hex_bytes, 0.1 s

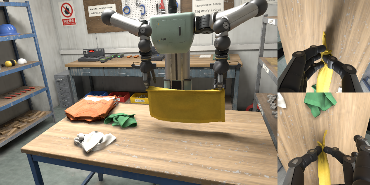R 24 385 1219, 0 100 0, 33 0 94, 2, tips 0 -13 144, 23 78 145, 0 7 143, -23 78 145. L 403 386 1084, 0 100 0, -33 0 -94, 2, tips 0 6 142, 23 -4 144, 0 -13 147, -23 -4 144. Base. Camera 1449, -3 33 94, 100 8 0

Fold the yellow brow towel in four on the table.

80281587A800800800FFF80080080080080080080080080080080080080C7E9878800800800FFF800800800800800800800800800800800800800800800
